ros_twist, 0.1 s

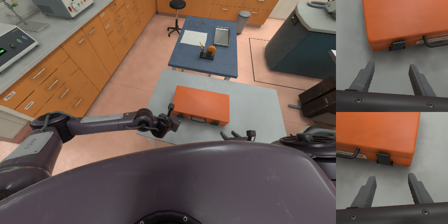R 242 -374 890, 73 -9 -67, -13 -99 0, 54. L 374 -91 905, 48 -39 -79, -63 -78 0, 58. Base. Head -10 62. Camera 116 -13 1500, 46 -8 -88, -17 -98 0

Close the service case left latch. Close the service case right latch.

right_twist: {linear: {x: -0.028, y: -0.027, z: 0.065}, angular: {x: -0.01, y: -0.08, z: 0.07}}
right_gripper: {position: 0.079}
left_twist: {linear: {x: 0.005, y: 0.025, z: 0.079}, angular: {x: 0.00, y: 0.00, z: 0.00}}
left_gripper: {position: 0.080}
cmd_vel: {linear: {x: 0.000, y: 0.000}, angular: {z: 0.00}}
head: {pan: 0.00, tilt: 0.00}
